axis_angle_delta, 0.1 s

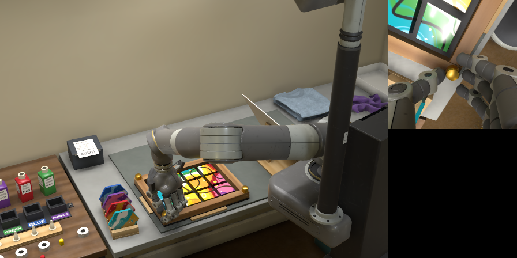R 475 307 68, 0 -1 -100, -98 -20 0, 27, tips 0 -24 176, 30 15 177, 0 27 180, -30 19 177. Base. Camera -825 1214 1363, 67 -53 -52, -63 -78 -1

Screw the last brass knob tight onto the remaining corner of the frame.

position: -0.2 0.1 0.1; rotation: 0.01 0.01 1.00 22.4; gripper: 3.4; thumb: 0.0 -0.6 0.0; index: 0.0 0.9 0.1; middle: 0.0 0.0 -0.1; ring: 0.0 0.6 0.1
base: 0.0 0.0 0.0
